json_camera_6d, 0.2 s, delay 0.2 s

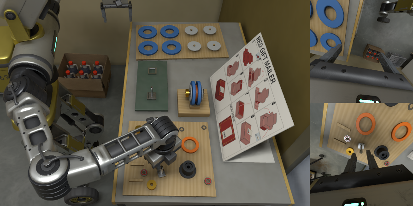R 23 196 858, 0 60 80, 77 -51 38, 30. L -178 -405 1256, 0 59 81, -100 6 -5, 110. Base. Camera 909, 0 -60 -80
{"right": {"position": [0.023, 0.196, 0.858], "rotation": [-0.635, -0.622, 0.459, 0.773, -0.507, 0.381], "gripper": 0.030}, "left": {"position": [-0.178, -0.405, 1.256], "rotation": [0.074, 0.803, -0.591, -0.997, 0.057, -0.047], "gripper": 0.110}, "base": [0.000, 0.000, 0.000]}

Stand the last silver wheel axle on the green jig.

{"right": {"position": [0.024, 0.205, 0.867], "rotation": [-0.635, -0.622, 0.459, 0.773, -0.507, 0.381], "gripper": 0.030}, "left": {"position": [-0.178, -0.405, 1.256], "rotation": [0.074, 0.803, -0.591, -0.997, 0.057, -0.047], "gripper": 0.110}, "base": [0.000, 0.000, 0.000]}
